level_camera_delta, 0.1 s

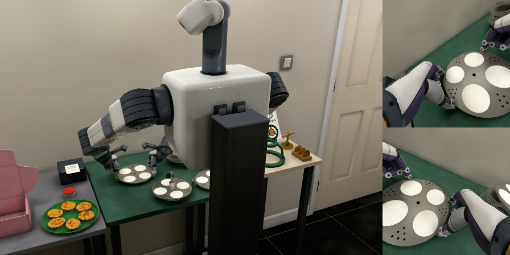R -196 921 1600, -25 97 -7, -31 -1 95, 55, tips 10 -2 125, 14 92 127, 6 44 68, -10 40 60, -21 40 55. L -351 921 1560, 26 97 6, 18 1 -98, 56, tips 11 3 125, 14 -93 126, 6 -44 68, -10 -40 60, -21 -40 54. Base. Camera 937, 0 39 92, 100 -1 0

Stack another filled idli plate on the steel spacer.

R497482499500500501485t504506502i501495501m500500498r500500498l500500499 L504482502500500499485t504494501i501505501m500500498r500499498l500500498 B500500500
